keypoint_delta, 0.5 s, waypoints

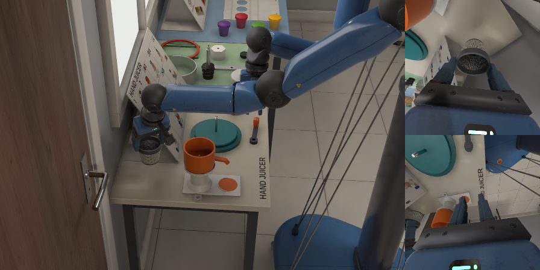R 165 1017 1393, -2 97 -26, 100 0 -8, 28. L -154 1062 1290, -15 94 31, -90 0 -44, 73. Base. Camera 1984, 0 63 78, 100 -1 0

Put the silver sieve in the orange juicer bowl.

R500463500 L501462501504500500491501496 B500500500
